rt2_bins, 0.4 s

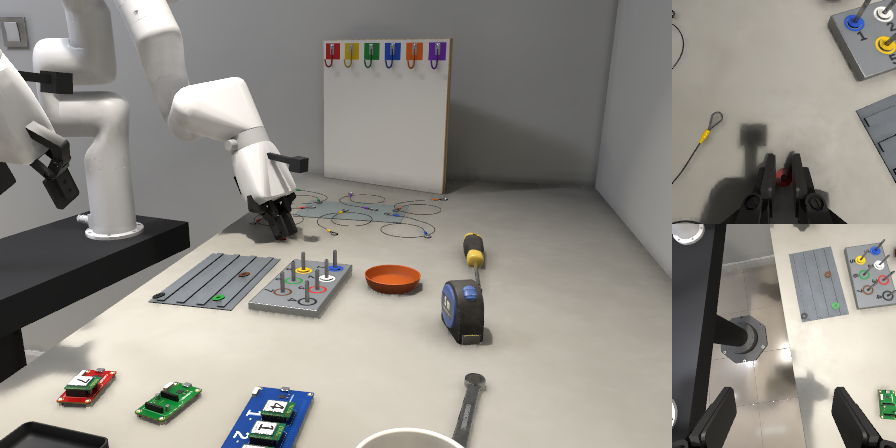R 452 -190 188, -6 43 -90, 100 1 -6, 89. L 524 268 31, 46 -10 -88, -22 -98 0, 17. Camera 1025 -657 336, -38 88 -28, 92 39 0

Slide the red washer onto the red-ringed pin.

0 128 128 128 128 128 128 0 128 128 134 128 128 128 211
